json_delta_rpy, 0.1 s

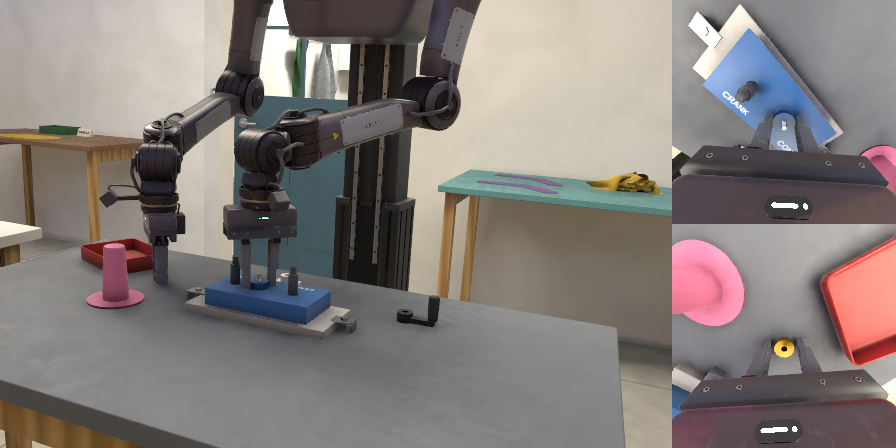R 385 -222 15, 0 0 -100, -66 -75 0, 36. L 419 19 58, 0 0 -100, 73 -69 0, 31. Base. Camera 1228 546 362, -88 -43 -21, -44 89 5

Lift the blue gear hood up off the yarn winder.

{"left": {"position": {"x": 0.0, "y": 0.2, "z": 6.1}, "grip": 0.00}}
